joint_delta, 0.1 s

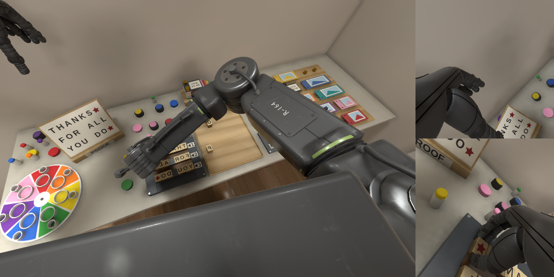R joints 80 -8 -116 100 39 -81 116, 384 139 34, 0 0 -100, 99 12 0, 22, tips 12 22 104, 20 56 105, 5 56 105, -9 36 47, -18 35 43. L joints 148 62 -125 117 92 -71 52, 482 261 393, 0 0 -100, -100 0 0, 81, tips 13 10 103, 18 -89 104, 3 -90 105, -11 -90 102, -24 -88 86. Torso joints 734. Base. Head -13 61. Camera 117 -12 586, 47 -11 -88, -22 -98 0

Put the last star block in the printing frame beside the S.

R499500499499499501500499t500499500i500501500m500501500r500500500l500500500
